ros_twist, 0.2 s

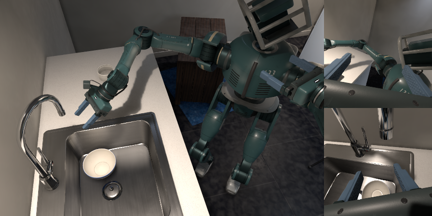R 640 -478 1074, 72 -36 -59, -40 -91 6, 66. L 342 91 1368, -44 -90 -7, -90 44 3, 110. Camera 986 100 1835, -55 -35 -76, -53 85 0

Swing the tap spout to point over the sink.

right_twist: {linear: {x: -0.093, y: -0.067, z: 0.182}, angular: {x: 0.10, y: -0.09, z: 0.32}}
right_gripper: {position: 0.066}
left_twist: {linear: {x: 0.000, y: 0.000, z: 0.000}, angular: {x: 0.00, y: 0.00, z: 0.00}}
left_gripper: {position: 0.110}
